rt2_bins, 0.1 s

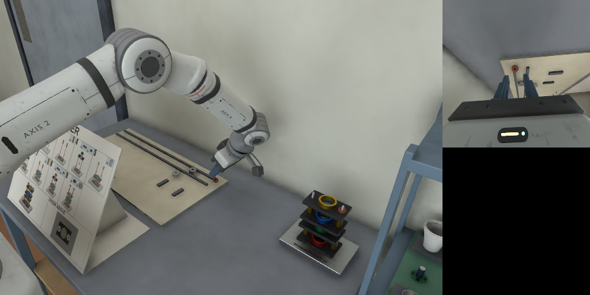R 719 3 54, -1 56 -83, -100 1 1, 30. Base. Camera 93 -557 629, 65 57 -51, 66 -75 0

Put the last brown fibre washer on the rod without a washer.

0 128 128 126 129 128 129 186 128 128 128
